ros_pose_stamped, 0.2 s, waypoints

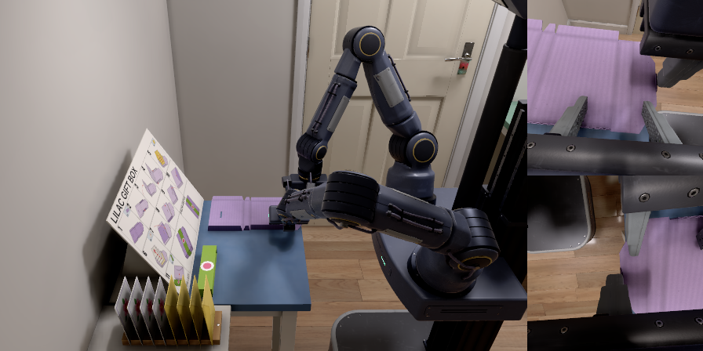R 368 -156 21, 0 0 -100, 100 1 0, 0. L 433 -108 17, 1 -65 -76, -100 -1 0, 70. Base. Camera 531 928 880, -2 -83 -56, -100 2 1
right_pose: {position: {x: 0.3677, y: -0.1563, z: 0.0214}, orientation: {x: -0.704, y: -0.710, z: -0.002, w: 0.000}}
right_gripper: {position: 0.0000}
left_pose: {position: {x: 0.4335, y: -0.1079, z: 0.0167}, orientation: {x: 0.667, y: -0.659, z: 0.248, w: 0.243}}
left_gripper: {position: 0.0704}
base: {forward: 0.0000, left: 0.0000, turn_left: 0.000}

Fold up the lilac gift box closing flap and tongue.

right_pose: {position: {x: 0.3768, y: -0.1559, z: 0.0168}, orientation: {x: -0.704, y: -0.710, z: -0.003, w: 0.000}}
left_pose: {position: {x: 0.4331, y: -0.1068, z: 0.0117}, orientation: {x: 0.667, y: -0.661, z: 0.244, w: 0.241}}
base: {forward: 0.0001, left: 0.0000, turn_left: 0.000}
